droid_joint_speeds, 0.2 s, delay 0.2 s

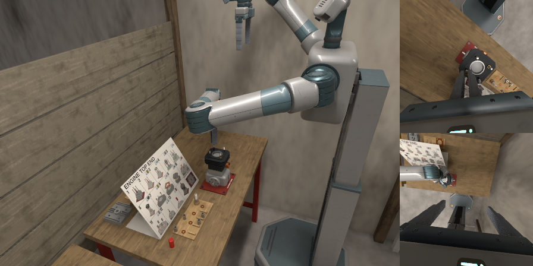R joints 133 24 -90 103 -47 97 -98, 438 -61 705, 0 0 -100, 0 -100 0, 128. L joints 80 35 -96 113 -102 83 -54, 529 139 247, 0 0 -100, -72 69 0, 11. Torso joints 927. Base. Camera 63 1199 977, 39 -77 -50, -90 -42 -6

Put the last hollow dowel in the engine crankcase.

[0.00, 0.00, 0.00, 0.00, 0.00, 0.00, 0.00, 0.00, -0.07, -0.01, -0.03, -0.04, -0.08, -0.05, -0.01, 1.00, 0.000, 0.000, 0.000, 0.00]
